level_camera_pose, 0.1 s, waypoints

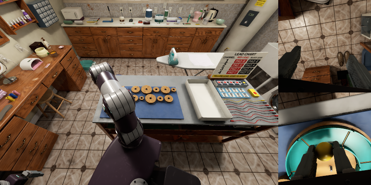R -212 758 414, 1 100 2, -100 1 0, 35. L -508 630 -68, 0 100 0, -36 0 -93, 94. Base. Head -69 52. Camera 850, 0 79 61, 100 0 0
R447690354501600502400501500035 L373658233500600500464500407094 B500500500 E500500

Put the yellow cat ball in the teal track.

R446693351501600501400501501032 B500500501 E501500
